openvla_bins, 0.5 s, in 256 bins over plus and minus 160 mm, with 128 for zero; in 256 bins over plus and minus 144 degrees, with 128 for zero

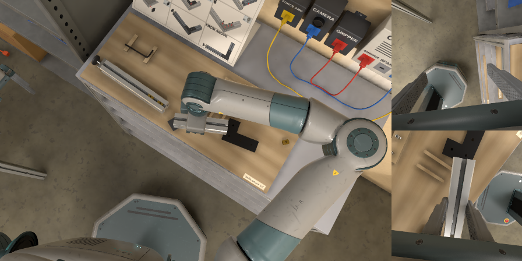R 5 -24 959, -1 24 97, -14 96 -24, 38. L -489 -55 859, -1 24 97, 56 -80 21, 128. Base. Camera 1867, 1 -24 -97

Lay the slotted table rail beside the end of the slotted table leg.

100 64 143 128 121 99 1 128 128 128 128 128 128 255 128 128 128
